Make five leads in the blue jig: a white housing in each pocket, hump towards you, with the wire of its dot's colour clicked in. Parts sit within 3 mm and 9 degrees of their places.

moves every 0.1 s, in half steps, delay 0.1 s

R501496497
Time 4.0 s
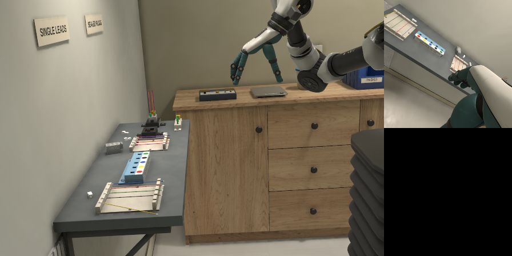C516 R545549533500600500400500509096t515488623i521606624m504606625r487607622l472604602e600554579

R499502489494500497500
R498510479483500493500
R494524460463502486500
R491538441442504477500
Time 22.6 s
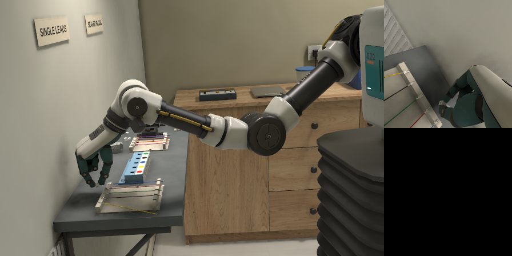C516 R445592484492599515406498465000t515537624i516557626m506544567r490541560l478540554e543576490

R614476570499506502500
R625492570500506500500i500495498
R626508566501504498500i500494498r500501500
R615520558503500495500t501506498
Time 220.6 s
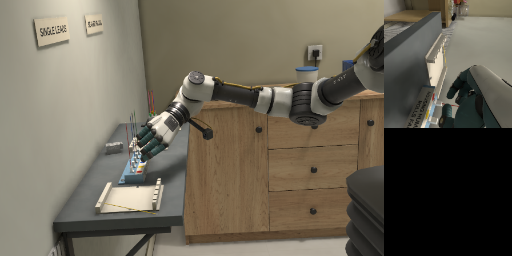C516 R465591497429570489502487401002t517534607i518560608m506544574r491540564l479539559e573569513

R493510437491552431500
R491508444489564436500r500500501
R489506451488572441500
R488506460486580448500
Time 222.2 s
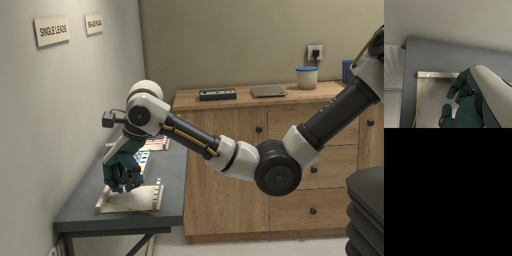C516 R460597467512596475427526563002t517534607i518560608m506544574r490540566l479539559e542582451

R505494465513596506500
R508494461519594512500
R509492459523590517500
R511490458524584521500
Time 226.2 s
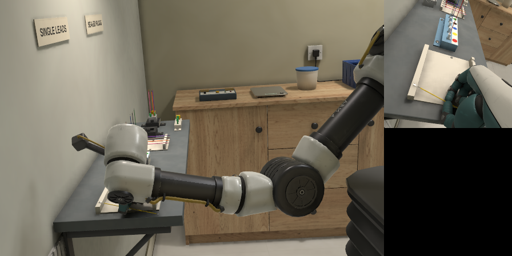C516 R462602457474596508528500596000t517540607i519552608m506544574r490540566l479539559e544580428

Rt501503497i501496498m500500497r500500497l500501498
Rl501500497
Rt500503498m500500497r500500497l501500497
Rm500500497r500500497l501500498
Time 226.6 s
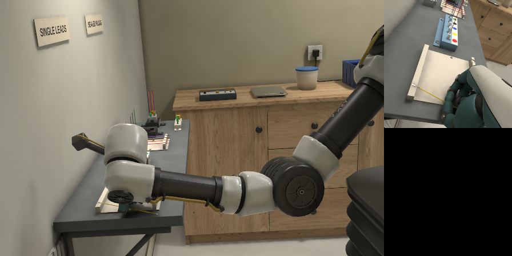C516 R462602457474596508528500596000t518540606i520551607m506544571r490540563l479539557e544580428

Rm500500497r500500497l500500498
Rm500500497r500500497l500500498
R501496497
R501494497m500500497r500501498l500501498
R502488499
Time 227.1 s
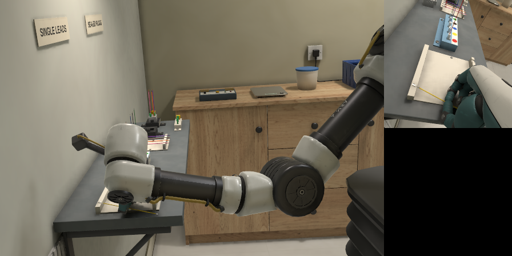C516 R462602457474596508528500596000t518540606i520551607m506544567r491540560l479539554e544580428

R503478503497494497500
R504466511495484493500m500501499r499501499l500501499
R506460523488466485500
R505462534484446478500r499501499
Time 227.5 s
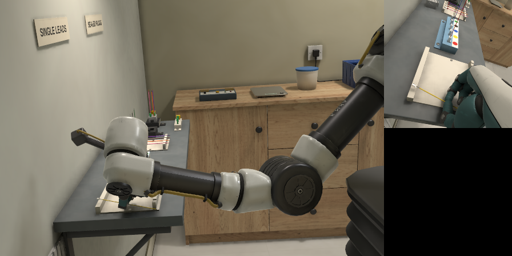C516 R462598458477597504520501598000t518540606i520551607m506545565r490541558l479541552e543580430

R504474543479426476500r500501499
R503488546477412476500
R504498543481404481500
R505502539485400488500
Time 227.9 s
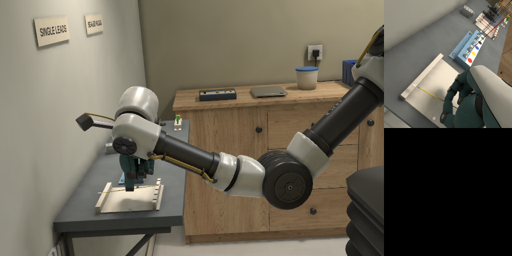C516 R463595466497598482471516594000t518540606i520551607m506545565r490542557l478541552e542582444

R509502533490398495500
R512496530494398502500
R516490528498398507500
R521486529503398509500
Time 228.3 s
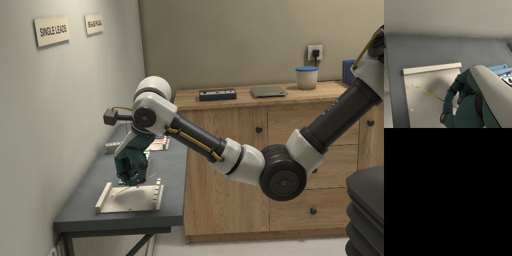C516 R465595473513597480418522553000t518540606i520551607m506545565r490542557l478541552e547585462

R524484532510398511500
R527484535515398514500
R526484540519400517500
R528484545522402520500
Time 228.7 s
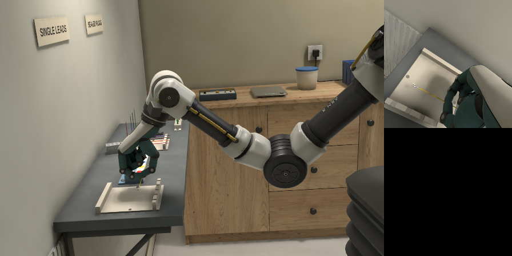C516 R470593480514599499401513489000t518540606i520551607m506545565r490542557l478541552e554584481

R525486548523404524500
R520486552522404528500
R514484552521406535500
R508482552519412542500
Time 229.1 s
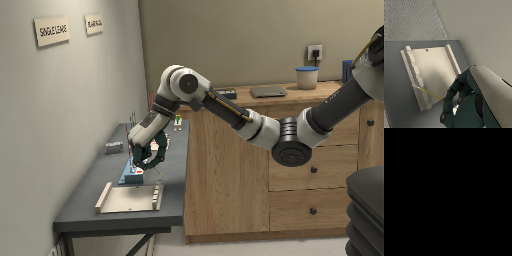C516 R473590491491598517428505431000t518540606i520551607m506545565r490542557l478541552e564577501

R499478547516420552500
R491472541512426559500
R486466532508438565500
R481464524504452566500
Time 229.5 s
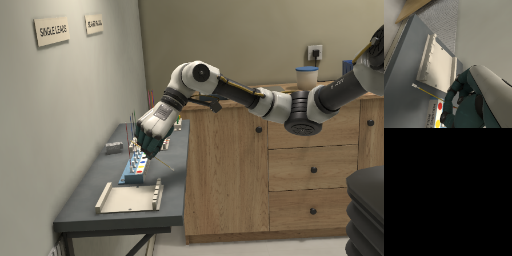C516 R471586500449585511474496404000t518540606i520551607m506545565r490542557l478541552e577564518

R481462517503464569500
R479462514501474571500
R482460515505484570500
R480462515507496569500
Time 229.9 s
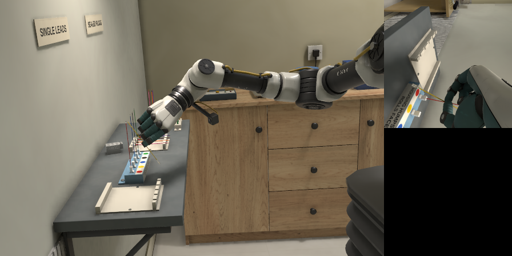C516 R465578503415552497499492400000t518540606i520551607m506545565r490542557l478541552e585552526

R479468514510504560500
R477482512509506545500
R477494508508506529500
R480506503503504516500t501504497i500498499
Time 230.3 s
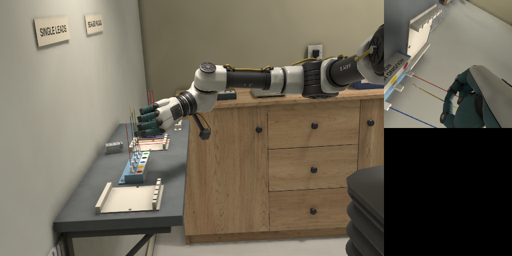C516 R460572507402519501499499400000t518540606i520551607m506545565r490542557l478541552e586553526

R487510500
R495508498
Rt500503498i500497499
R503498497
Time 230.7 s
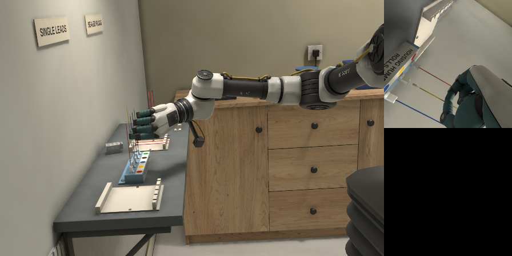C516 R458574507401514502498499400000t518540606i519551607m506545565r490542557l478541552e584557524

R503498497
Rt500504498
hold
hold
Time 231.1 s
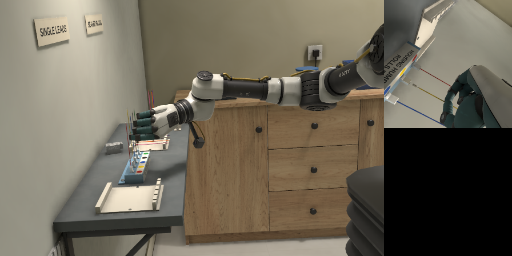C516 R458574507401514502498499400000t518540606i519550608m506545565r490542557l478541552e584557524

hold
hold
hold
R501494497
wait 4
R503498497499500503500
R503500497
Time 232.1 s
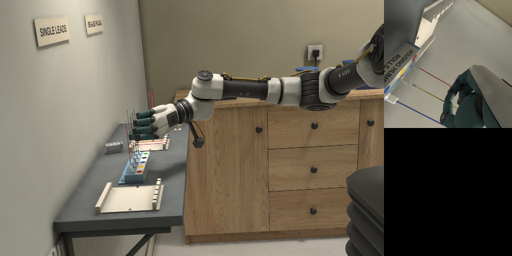C516 R458574507401514502498499400000t518540606i519550608m506545565r490542557l478541552e584557524

R501502497499500503500
R501504497
R501506497
R503506497
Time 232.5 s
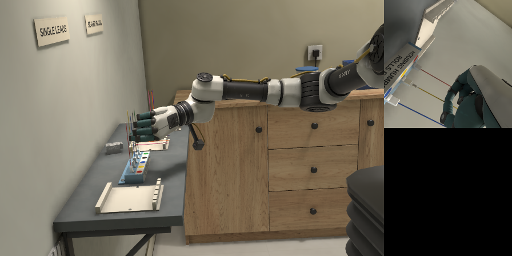C516 R458575507401513502498498400000t518540606i519550608m506545565r490542557l478541552e584558523

R503508497
R501508497
R501508497
R501506497
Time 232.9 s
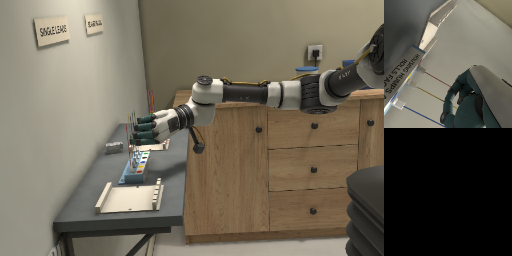C516 R458578507401513502498498400000t518540606i519550608m506545565r490542557l478541552e584560522

R502508499
R502508499
R501506497
R503502497
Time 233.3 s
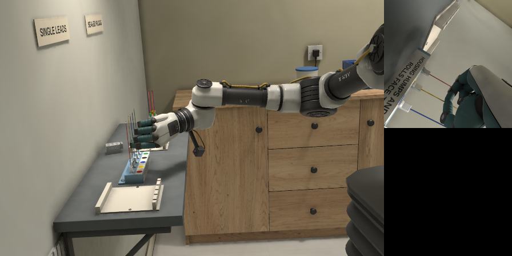C516 R458580507401513502498498400000t518540606i519550608m506545565r490542557l478541552e584561521

hold
hold
hold
Rt500503499
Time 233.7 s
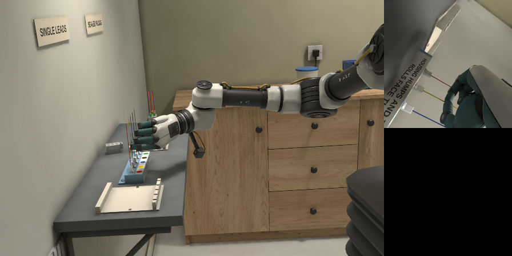C516 R458581507401513502498498400000t517540606i519550608m506545565r490542557l478541552e584561522

Rt500501500i500499500
Rt500499500i500501500
Rt500497500i500503500
Rt500496500i499504500
R501496497t500498500i499505500m500500502r500500502l500500502
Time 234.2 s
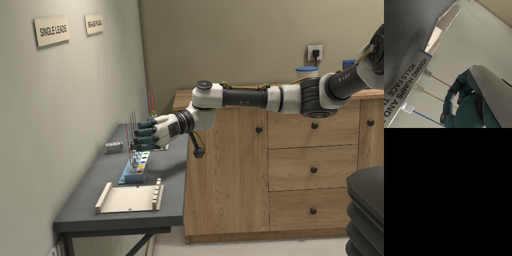C516 R458581507401513502498498400000t517538606i519552608m506545565r490542557l478541552e584561522

Rm500498504
Rt500501500m500499503r500498506l501497503
Rm500498504r500499504l501498503
Rm500499504r500500504l500500503
